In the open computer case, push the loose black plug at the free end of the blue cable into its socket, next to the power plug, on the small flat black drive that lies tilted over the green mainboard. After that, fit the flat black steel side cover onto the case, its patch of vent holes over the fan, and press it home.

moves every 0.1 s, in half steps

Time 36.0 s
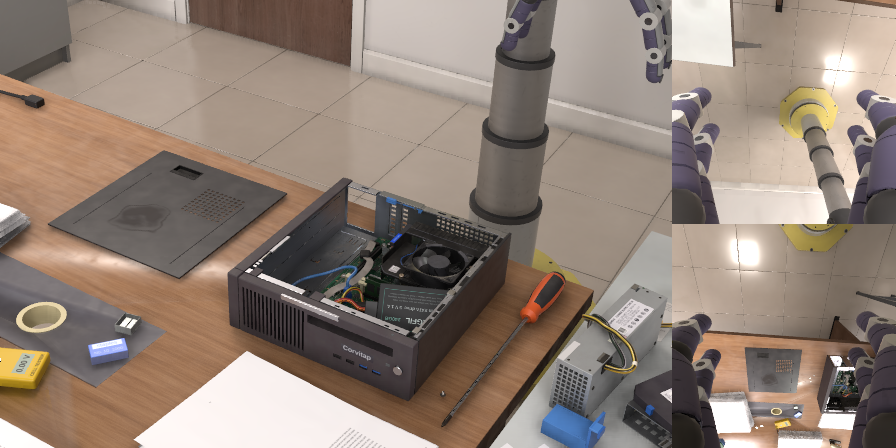C534 R492642685500600500588500453202t529383735i529616735m471616735r471384735e444533790 L601664627500600500412500547202t530617735i529383735m471383735r471617735e711599591

Lt500499500i500501500m500501500r500499500
L483504486498508504500t500488500i500512500m500512500r500488500
L456508463496520514500r500488500
L439512449494526518500t500490500i500511500m500511500r500489500
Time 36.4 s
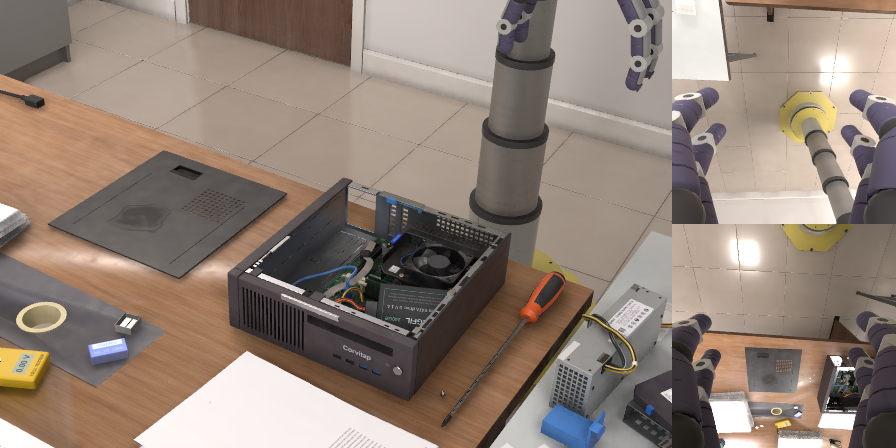C534 R492642685500600500588500453202t529383735i529616735m471616735r471384735e444533790 L594665622494600499417496555185t530605735i529395735m471395735r471605735e711601591

L437512446494528521500t500494500i500511500m500511500r500489500
L434512446492530522500t500495500i500511500m500511500r500489500e510522499
L435512444492528522500t500495500i500511500m500511500r500489500e511516501
L437512446492526522500t500493500i500511500m500511500r500489500
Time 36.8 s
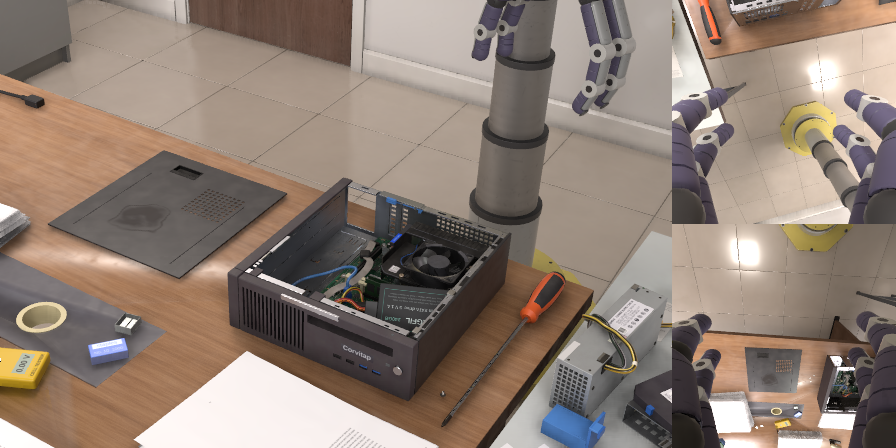C534 R492642685500600500588500453202t529383735i529616735m471616735r471384735e444533790 L580667610480598498432488573163t530598735i529409735m471409735r471591735e710605590

L435512444491528523500t500492500i500511500m500511500r500489500
L437514446492528525500t500492500i500511500m500511500r500489500
L435514444492528525500t500491500i500511500m500511500r500489500
L437512443492526525500t500491500i500511500m500511500r500489500
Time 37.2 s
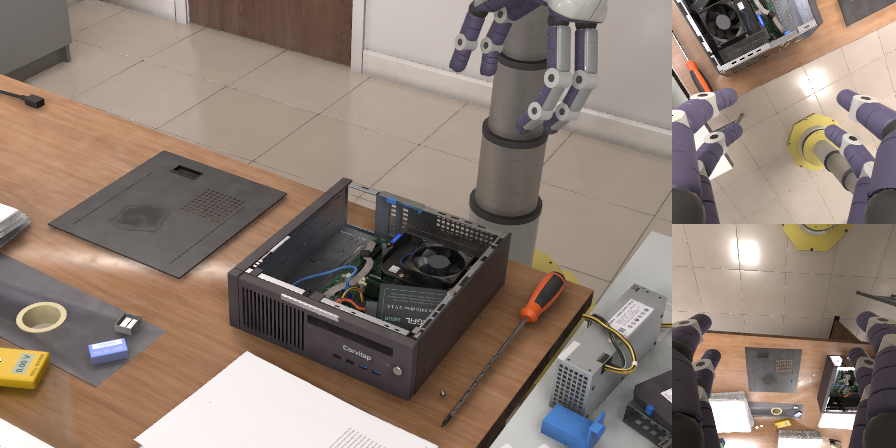C534 R492642685500600500588500453202t529383735i529616735m471616735r471384735e444533790 L565670598466594500453483586138t530586735i529423735m471423735r471577735e710611589

L435512444491526523500t500491500i500511500m500511500r500489500e504526499
L438514445491526523500t500491500i500512500m500512500r500488500e497522500
Re500502500 L434514443492528525500t500490500i500512500m500512500r500488500e496526498
L437516443494526524500t500490500i500512500m500512500r500488500
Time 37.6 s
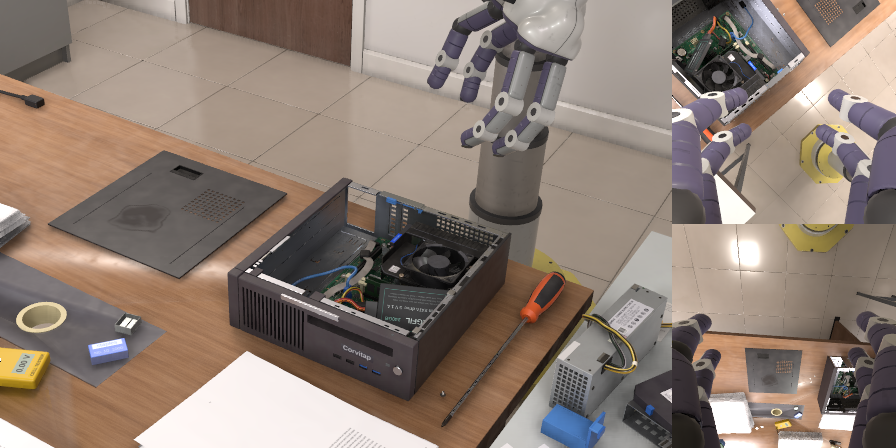C534 R492642685500600500588500453202t529383735i529616735m471616735r471384735e444534790 L550673587453588506476481595111t530574735i529437735m471437735r471563735e707617588

L434508440492526525500t500491500i500512500m500512500r500488500
L435518444491526523500t500489500i500512500m500512500r500488500
L434516443491526523500t500489500i500512500m500512500r500488500
L434516440491526523500t500488500i500512500m500512500r500488500
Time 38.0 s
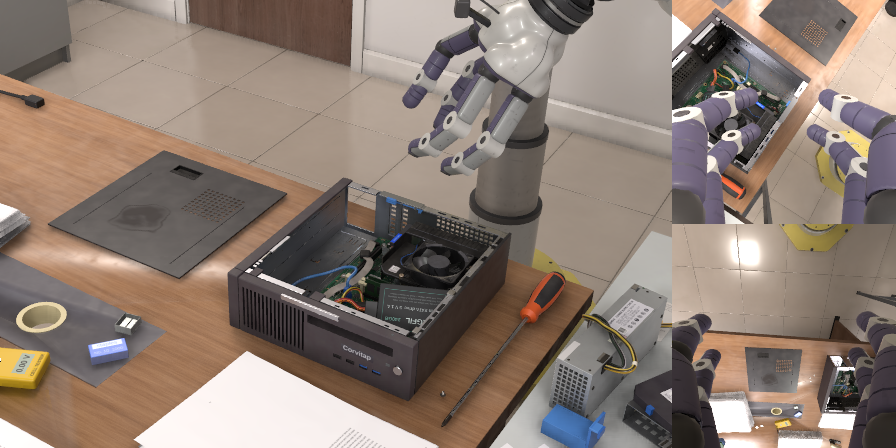C534 R492642685500600500588500453202t529383735i529616735m471616735r471384735e444533790 L535675575442580514500483599082t530560735i529452735m471452735r471548735e700624587

L434514440492526522500t500488500i500513500m500513500r500487500e459534495
L434514443492526522500t500488500i500513500m500513500r500487500e452534496
L431514443492524522500t500487500i500513500m500513500r500487500e439538496
L433514441492524522500t500487500i500513500m500513500r500487500e431540498
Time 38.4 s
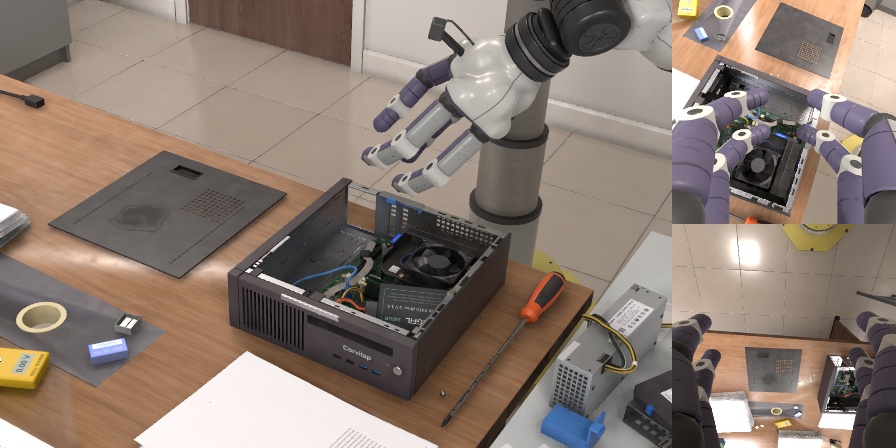C534 R492642685500600500588500453202t529383735i529616735m471616735r471384735e444533790 L521678563435572525524489596049t530543735i529468735m471468735r471532735e687631585

L433516441491526523500t500487500i500513500m500513500r500487500e422540500
L431516443491524523500t500487500i500506500m500506500r500494500
L431516443491524520500t500487500i500506500m500506500r500494500
L449510457493516514500i500502499m500502499r500498499
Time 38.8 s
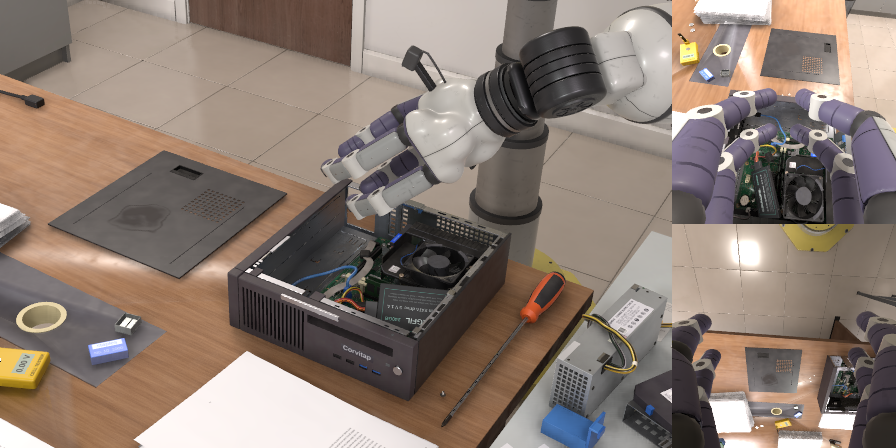C534 R492642685500600500588500453202t529383735i529616735m471616735r471384735e444533790 L507680551431562537546498589022t530526735i529478735m471478735r471522735e665639586

L473506481495504507500t500493497i500514495m500514495r500486495
Lt500495500i500502500m500502500r500499500
Lt500491497i500512496m500512496r500489496
Lt500483494i500521491m500521491r500479491
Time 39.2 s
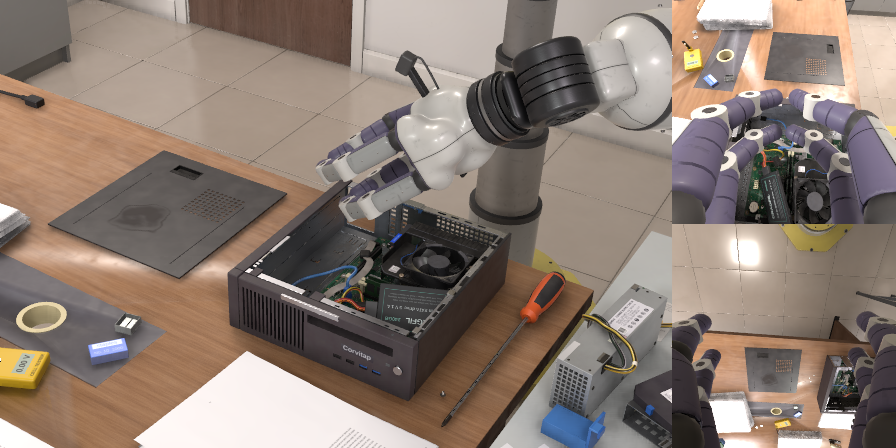C534 R492642685500600500588500453202t529383735i529616735m471616735r471384735e444533790 L505681550430562536545500589001t530516732i529489731m471489732r471512731e660640587

Lt500501501i500495502m500495502r500505502
Lt500506503
L498500501
hold
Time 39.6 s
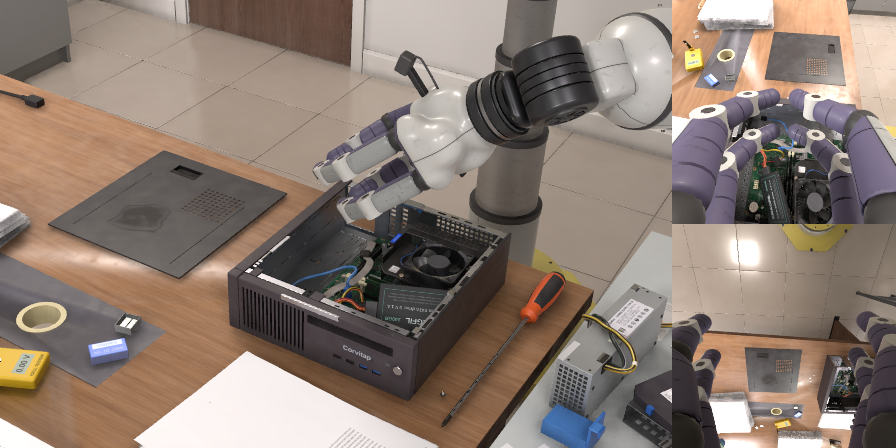C534 R492642686500600500588500453202t529383735i529616735m471616735r471384735e444533790 L505681550430562535545500589012t530519734i529481735m471481735r471519734e661640587

hold
hold
L498504501
L488532507
L479564515
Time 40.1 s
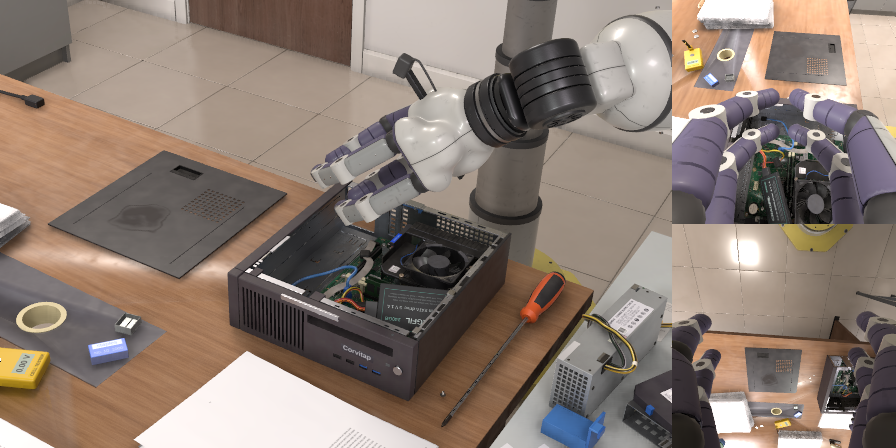C534 R492642686500600500588500453202t529383735i529616735m471616735r471384735e444533790 L504683550430562535545501589013t530519734i529481735m471481735r471520735e660641587

L477576516
L480572514
L485564510
L486562512500500500500
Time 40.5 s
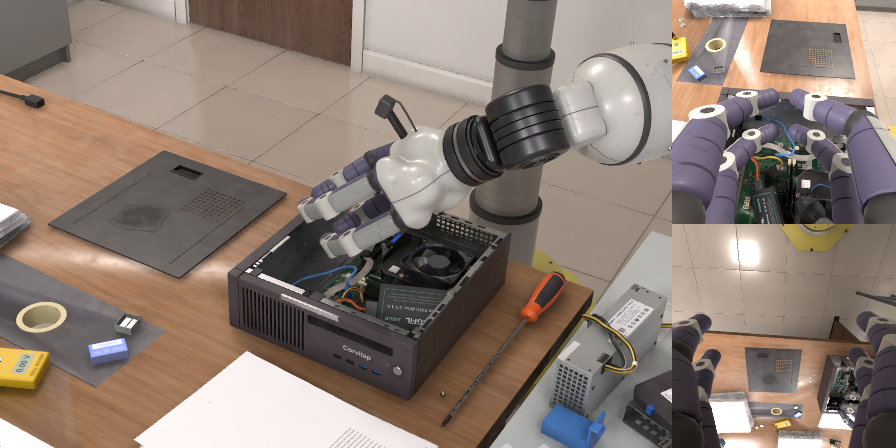C534 R492642686500600500588500453202t529383735i529616735m471616735r471384735e444533790 L499699554430562536545500589013t530519734i529481735m471481735r471520735e656649589

L488560510
L491556508
L494552505
L495546504
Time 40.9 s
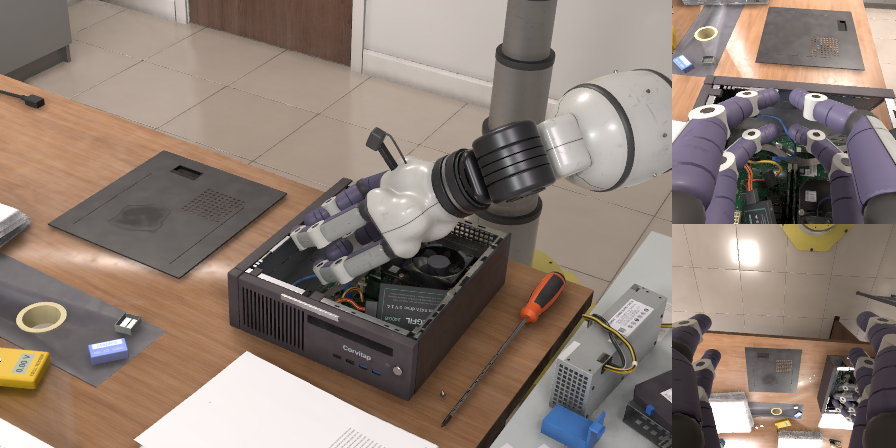C534 R492642686500600500588500453202t529383735i529616735m471616735r471384735e444533790 L497711555430562536546500589013t530519734i529481735m471481735r471520735e654655591

L497530503
hold
hold
hold
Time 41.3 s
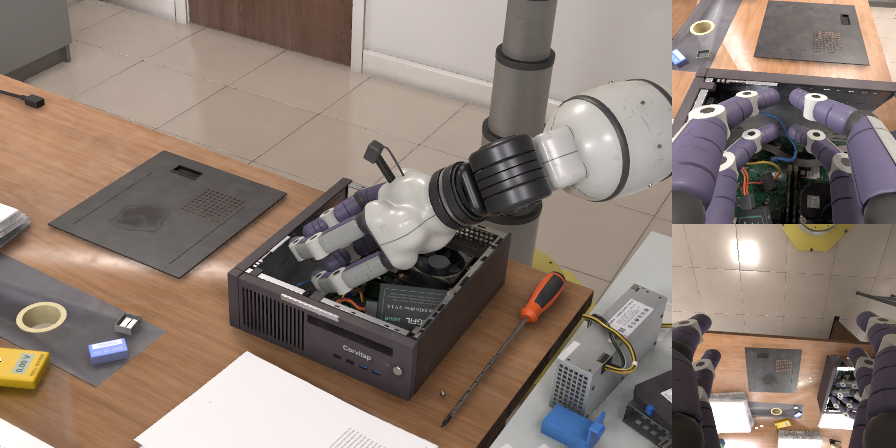C534 R492642686500600500588500453202t529383735i529616735m471616735r471384735e444533790 L497715556430562536546500589013t530519734i529481735m471481735r471520735e653657592

hold
hold
L502500499
hold
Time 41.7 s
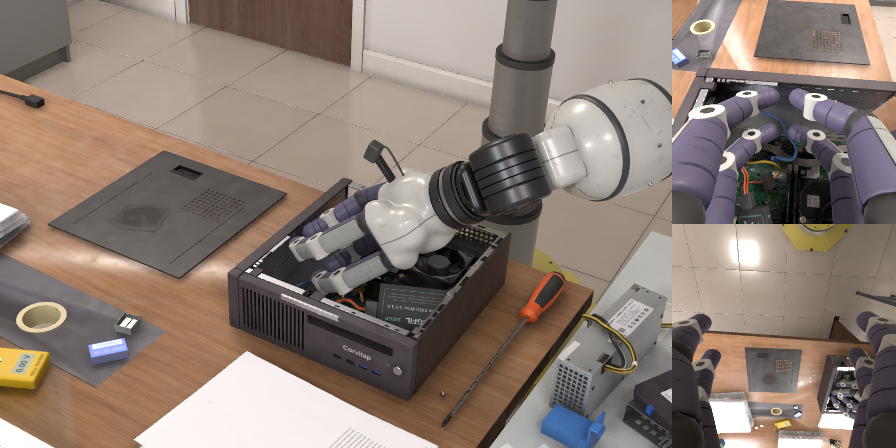C534 R492642686500600500588500453202t529383735i529616735m471616735r471384735e444533790 L497715556430562536545500589013t530519734i529481735m471481735r471520735e653657592

L502500499
hold
hold
hold
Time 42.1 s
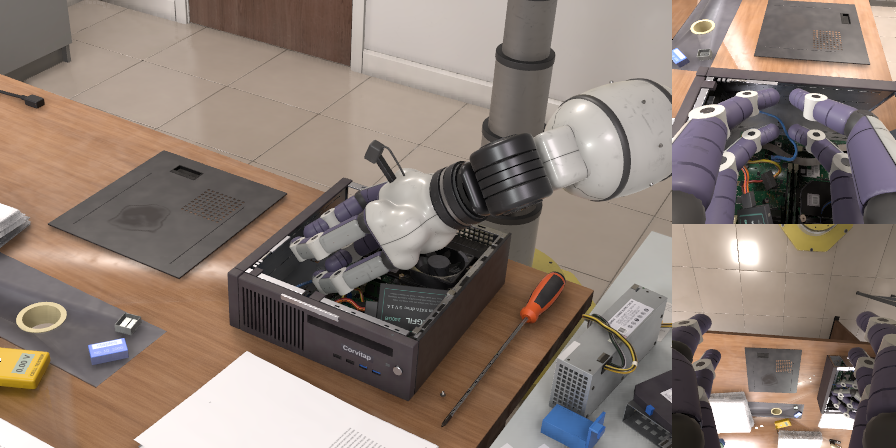C534 R492642686500600500588500453202t529383735i529616735m471616735r471384735e444533790 L497715555430562536545500589013t530519734i529481735m471481735r471520735e653657592

hold
L494508502
L488516505
L485522507e488502505
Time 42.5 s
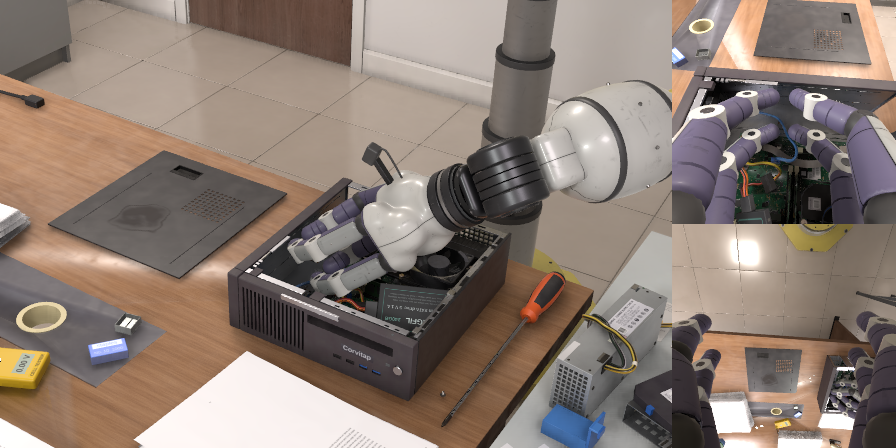C534 R492642686500600500588500453202t529383735i529616735m471616735r471384735e444533790 L496717556430562536546500589013t530519734i529481735m471481735r471520735e652658592

L487520506
L488516507
L488518507
L493514504
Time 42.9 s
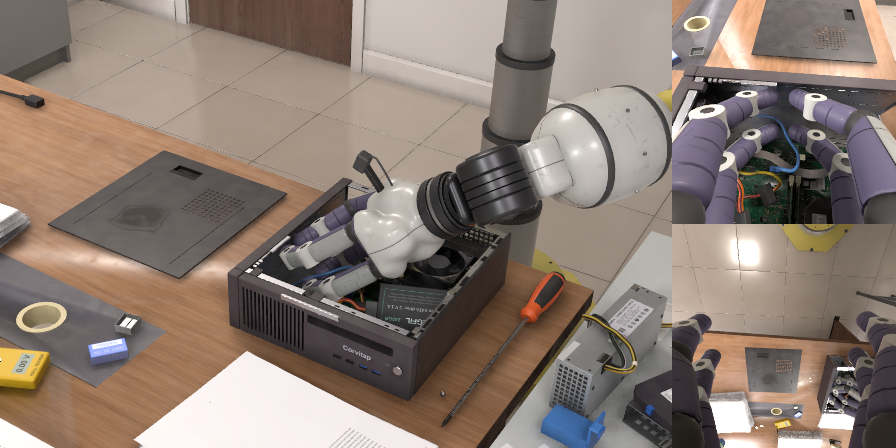C534 R492642686500600500588500453202t529383735i529616735m471616735r471384735e444533790 L493720557430562536546501589012t529518734i529481735m471481735r471520735e649658593

Lt500497501i500505500m500505500r500495500
hold
Lt500496501i500506500m500505500r500495500
L497508503t501495501i500506500m500506500r500495500
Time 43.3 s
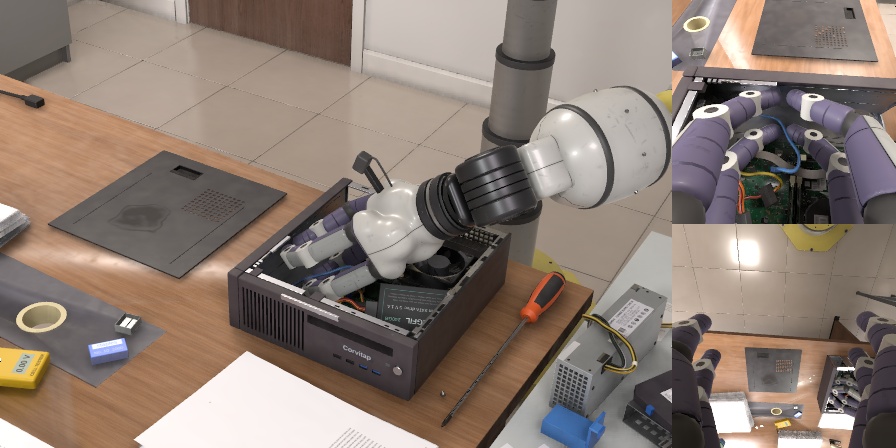C534 R492642686500600500588500453202t529383735i529616735m471616735r471384735e444533790 L493720557430562536546501589004t529515734i529486735m471484735r471515735e649658593

Lt501495500i500506500m500506499r500495500
Lt501495500i500506500m500507499r500494500
Lt501494499i500507499m500507499r500494499
Lt501494500i500506499m500507499r500493499
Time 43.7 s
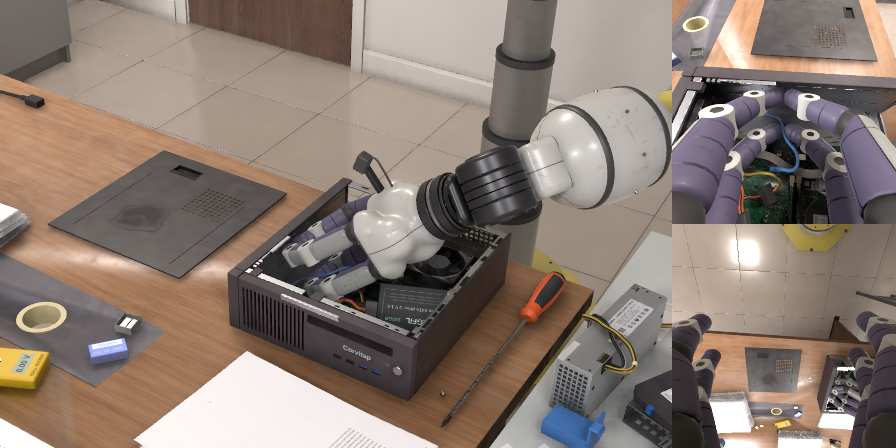C534 R492642686500600500588500453202t529383735i529616735m471616735r471384735e444533790 L493721557430562536547501589000t529511735i529489736m471487736r471512736e649658593

Lt501497499i500506498m500505498r500495498
Lt501491496i500515494m500514494r500486495
Lt501485493i500523489m500523490r500478490
Lt501482492i500527487m500527488r500474488
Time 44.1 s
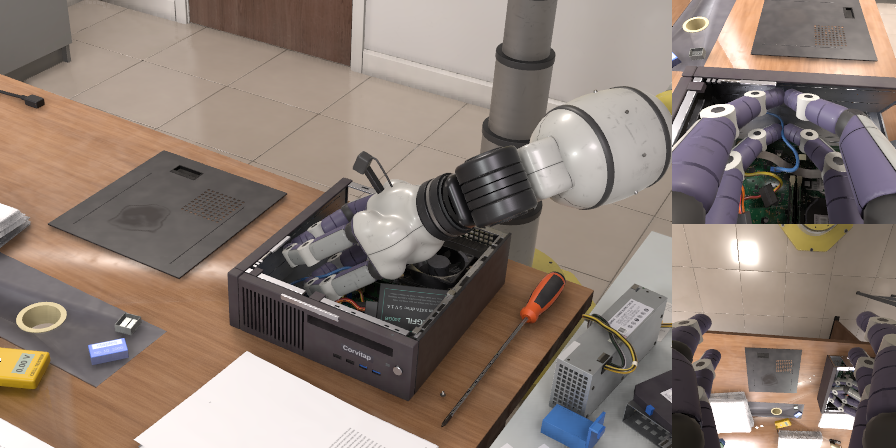C534 R492642686500600500588500453202t529383735i529616735m471616735r471384735e444533790 L493721557430562536547501588000t529510735i529490736m471489736r471510735e649658593

Lm500526488
Lr500476488
hold
L500498497
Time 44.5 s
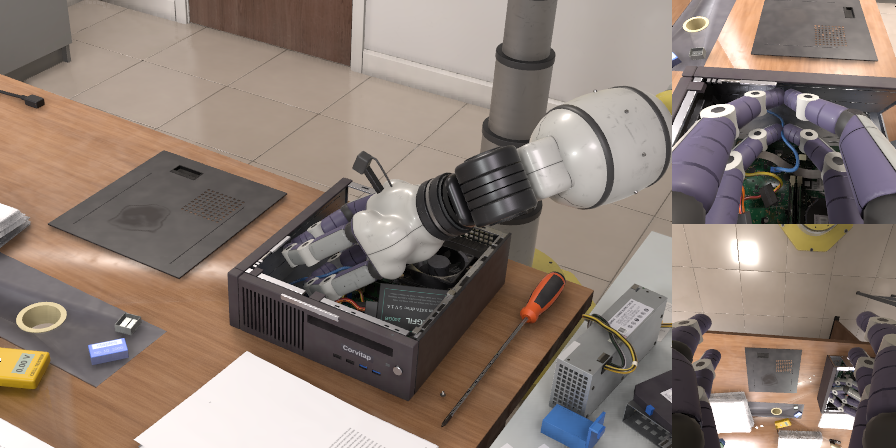C534 R492642686500600500588500453202t529383735i529616735m471616735r471384735e444533790 L493721557430562536547501588000t529510735i529490736m471489736r471509735e649658593

L508482491502496499500
L514466486502492499500
L517452480503486500500
L516450482501484502500
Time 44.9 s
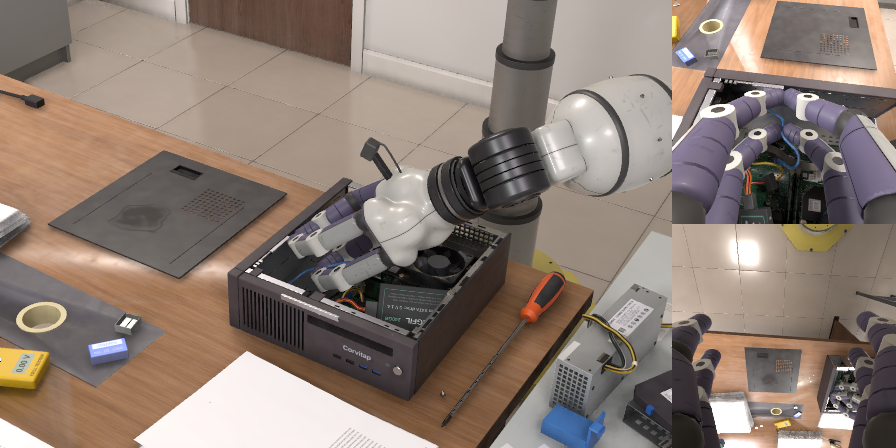C534 R492642685500600500588500453202t529383735i529616735m471616735r471384735e444533790 L496713554428562531540500592000t529510735i529490736m471489736r471509735e654656591

L513456481500482500500
L512462483500476500500
L508468485500472500500
L508476488501470502500
